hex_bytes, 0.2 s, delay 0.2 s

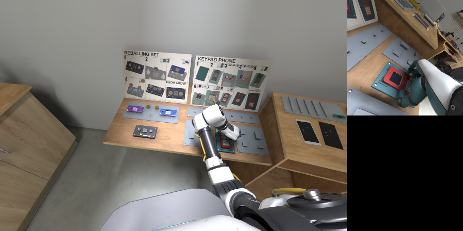R 274 675 390, -1 100 1, 99 1 -16, 30, tips 16 15 108, 16 77 109, 6 43 74, -10 40 66, -22 39 60. Base. Camera 701, 0 78 63, 100 0 0

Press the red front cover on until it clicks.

800800800800800800DE57F87E78018057ED807800800800800800800800800800800800800
